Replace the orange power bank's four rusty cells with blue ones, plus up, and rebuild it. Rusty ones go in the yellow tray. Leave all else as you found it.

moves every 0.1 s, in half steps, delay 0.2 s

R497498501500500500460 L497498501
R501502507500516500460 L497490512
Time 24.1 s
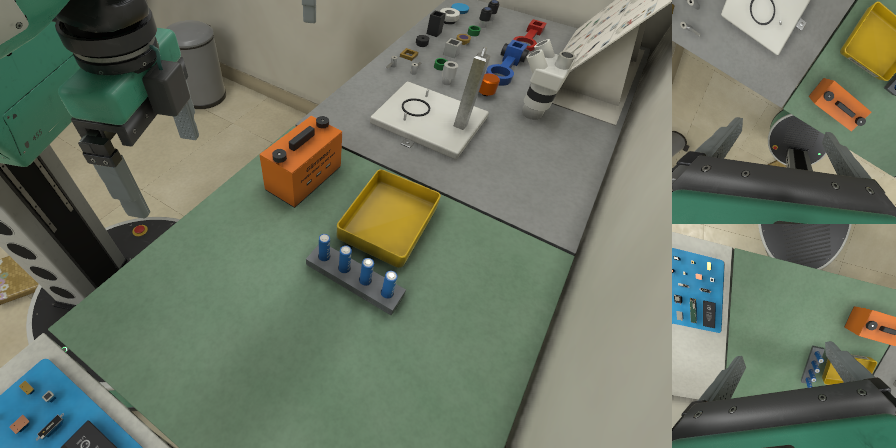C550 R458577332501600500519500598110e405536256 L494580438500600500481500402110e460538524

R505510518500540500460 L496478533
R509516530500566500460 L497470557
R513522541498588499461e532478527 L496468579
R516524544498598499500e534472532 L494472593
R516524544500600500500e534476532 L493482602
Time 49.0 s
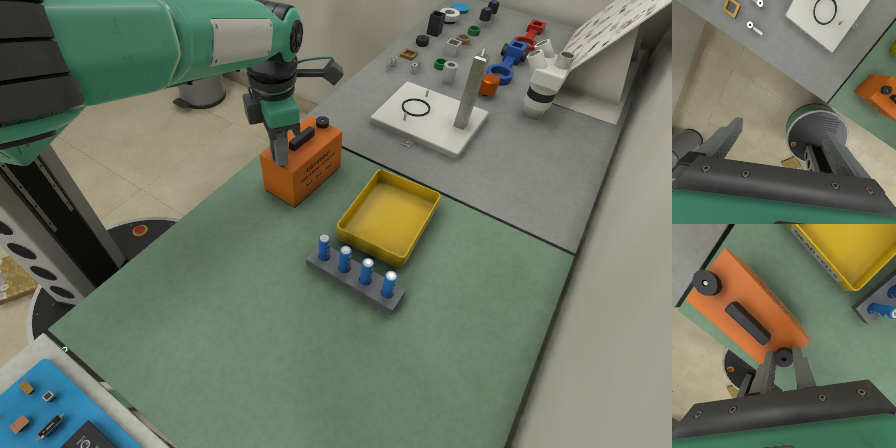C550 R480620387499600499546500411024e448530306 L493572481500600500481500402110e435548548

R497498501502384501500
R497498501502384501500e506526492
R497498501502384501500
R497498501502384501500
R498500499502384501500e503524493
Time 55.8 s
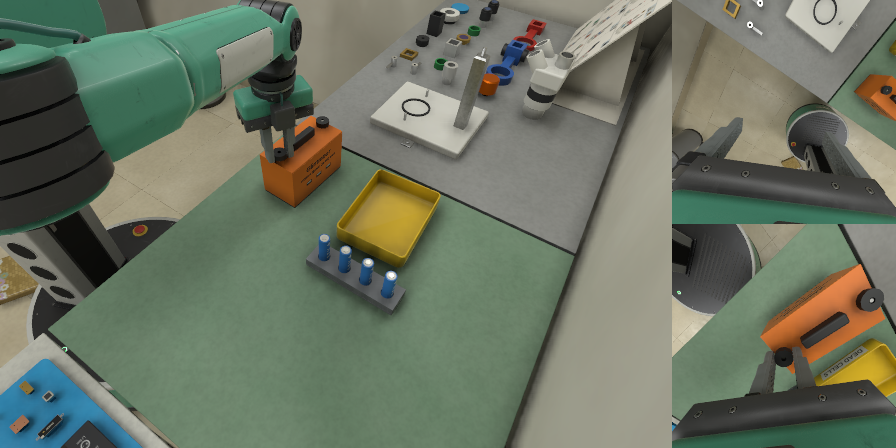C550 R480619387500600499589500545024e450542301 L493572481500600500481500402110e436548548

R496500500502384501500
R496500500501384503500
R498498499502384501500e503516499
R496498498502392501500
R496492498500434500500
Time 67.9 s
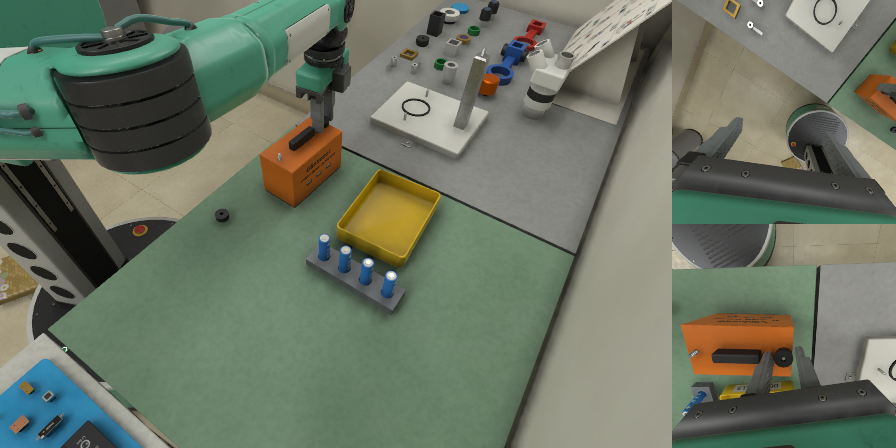C550 R498620411500600500552500585030e459552326 L493572481500600500481500402110e436548548

R496498498498618499500e498482510
R498498499500618500500
R498498499500616500500
R499498497500616500500
R496498498499616497500e496476509
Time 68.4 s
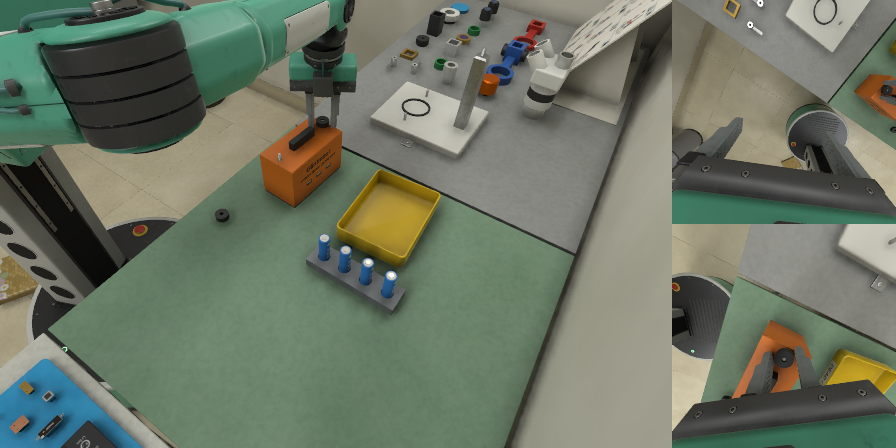C550 R498620411500600500600500491030e459548328 L493572481500600500481500402110e436548548

R496498498498616499500
R498496499500618500500
R499498497500618500500
R499498497498616499500
R498498499498616499500e493472517
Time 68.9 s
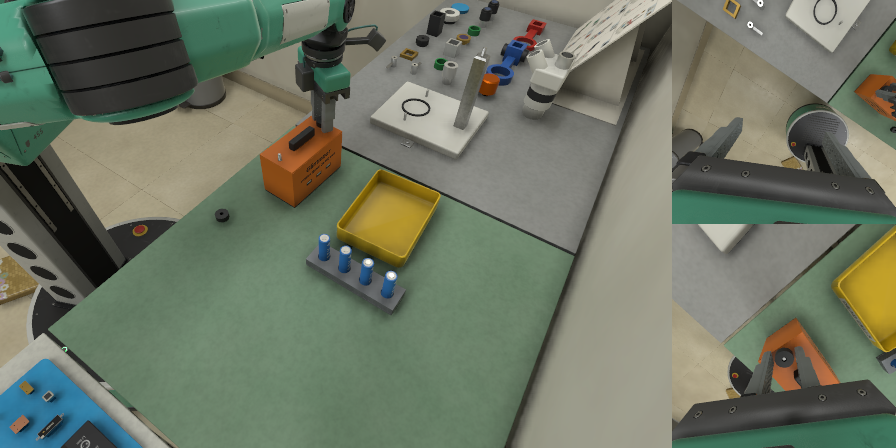C550 R498620411500600500536500407030e458542330 L493572481500600500481500402110e436548548

R496498498498616499500
R496496498500616500500
R498498499501614498500
R498498499498616499500
R496498498498618499500
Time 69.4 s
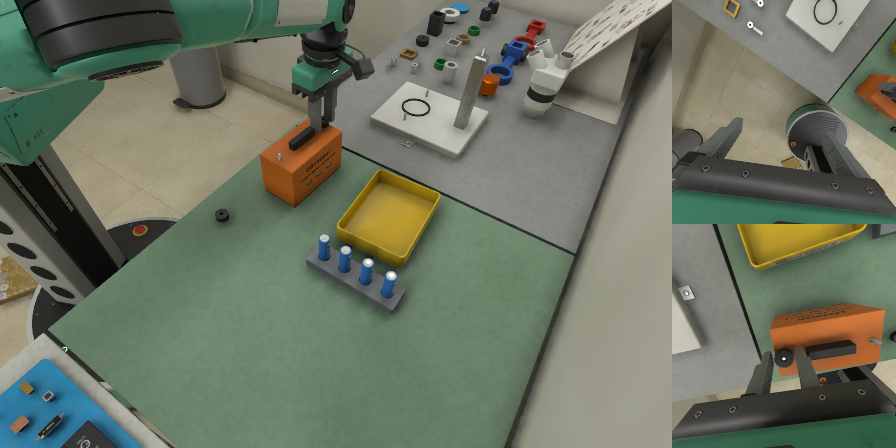C550 R498620411500600500432500426030e456534333 L493572481500600500481500402110e436548548

R498498499500608500497
R499496497500568500500
R499498497500524500497
hold
R496498498500498500497
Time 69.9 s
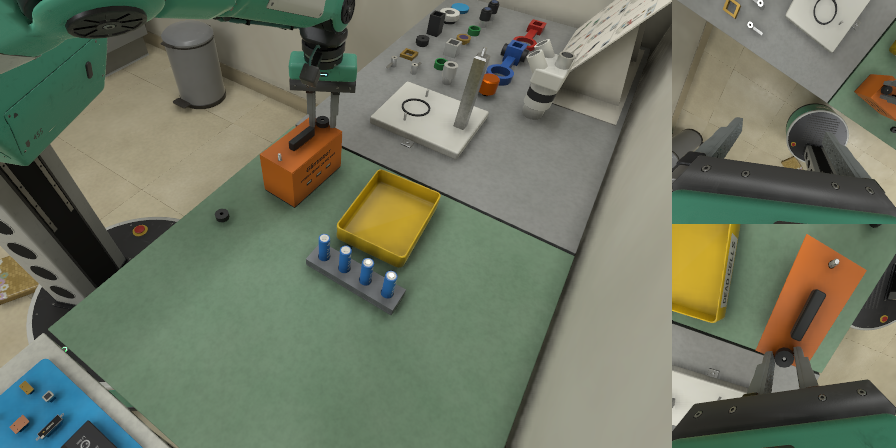C550 R498620411500600500400500504025e453528337 L493572481500600500481500402110e436548548

hold
R498498499500500500497
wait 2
R498498499500500500497
hold
R496498498500492500500
R496498498500450500500
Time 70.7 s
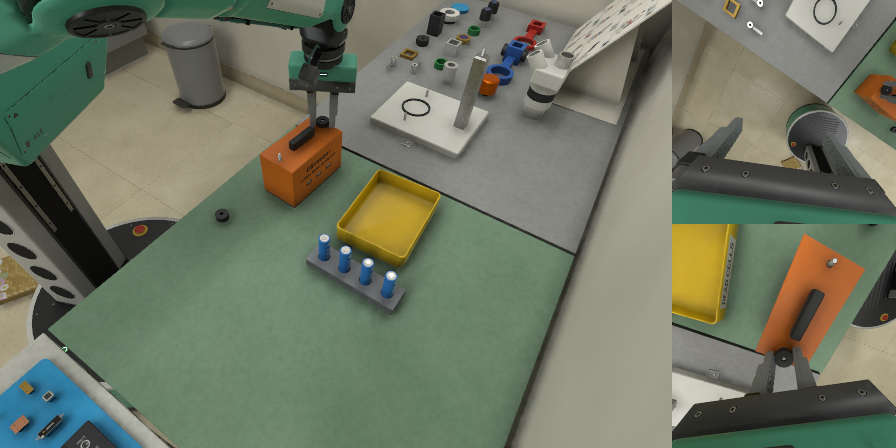C550 R498620411500600500400500504024e453527338 L493572481500600500481500402110e436548548

R496498498500406500500
R498498499502386501500
R498498499502384501500e511532485
R498498499502384501500
R498498499502384501500
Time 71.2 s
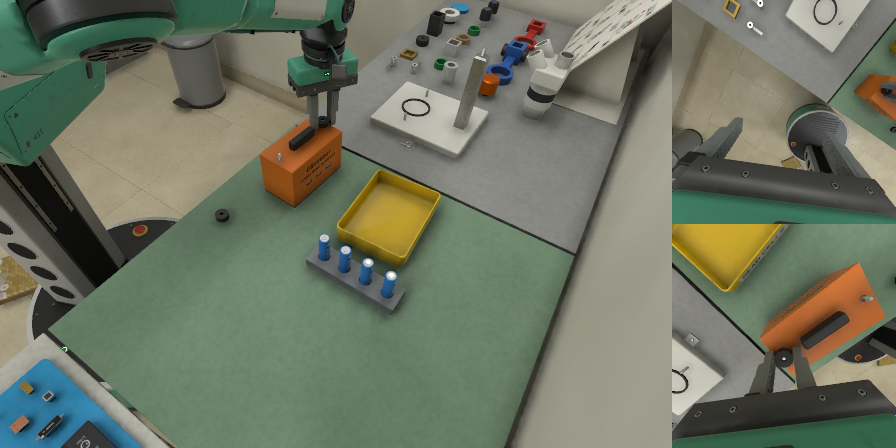C550 R498620411500600499415500447024e455532334 L493572481500600500481500402110e436548548

R498498499502382501500
R496498498503384499500
R496498498503386499500
R498500499502382501500
R498500499502384501500e505522498
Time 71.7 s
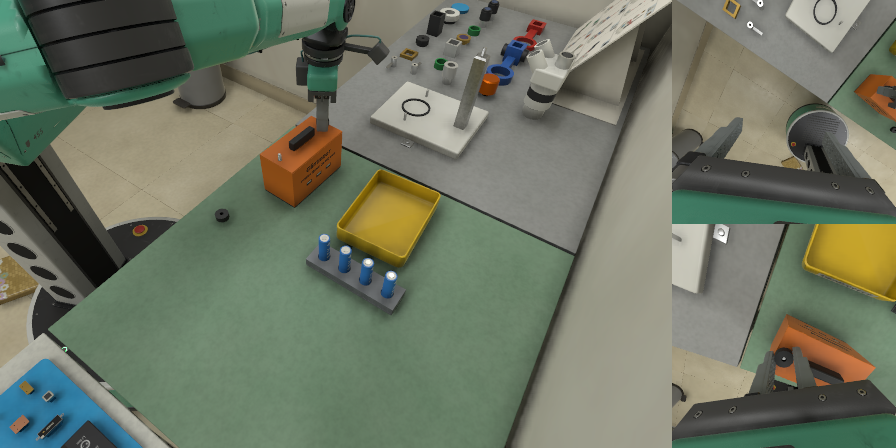C550 R498620411500600500509500400024e457540330 L493572481500600500481500402110e436548548

R498500499502384501500
R498500499502382501500
R498498499502382501500
R498498499502384501500
R498498499502384501500
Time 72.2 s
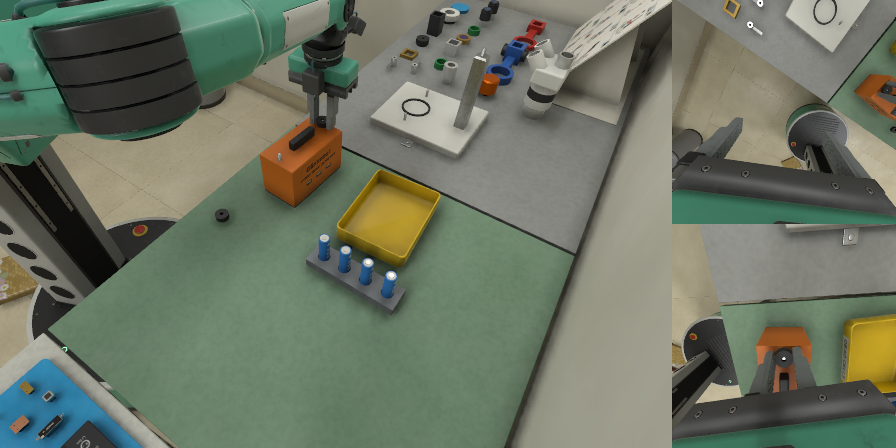C550 R498620411500600500594500465024e458546328 L493572481500600500481500402110e436548548

R498498499502384501500
R498498499502382501500e502512501
R498498499502384501500
R498498499500384500500
R498498499502384501500
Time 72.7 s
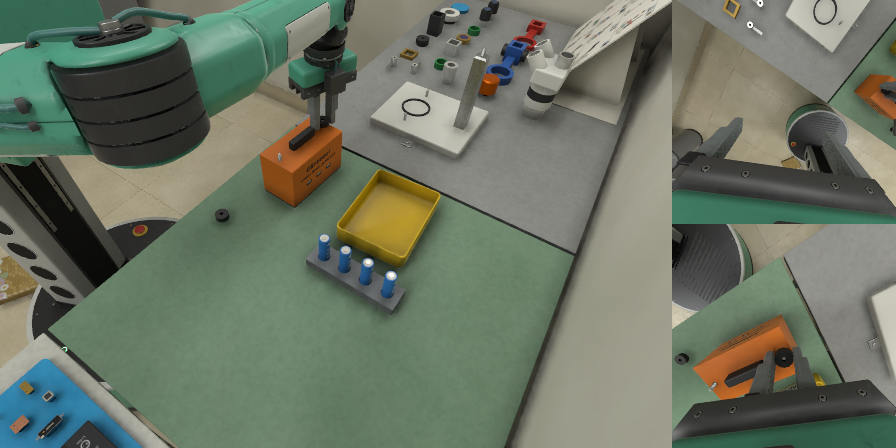C550 R498620411500600500573500568024e459551327 L493572481500600500481500402110e436548548

R498498499502384501500
R498498499502382501500
R498500499502392501506
R498500499501434498500
R497498497501486498500
